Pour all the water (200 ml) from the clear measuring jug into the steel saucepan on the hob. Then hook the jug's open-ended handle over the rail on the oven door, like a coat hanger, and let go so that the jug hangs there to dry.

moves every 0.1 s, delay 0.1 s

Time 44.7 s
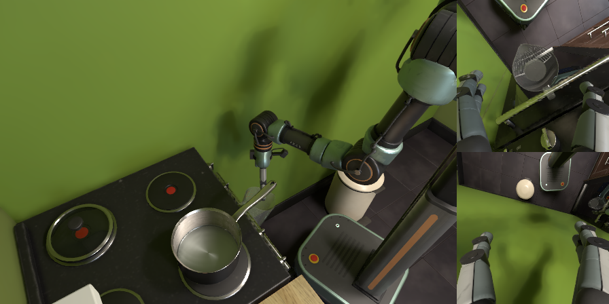C548 R645575525500600500435500424126t500425646i512574647m488574647e717508492 L530726419504599484499484401126t500584640i512417641m488417641e588653379

done
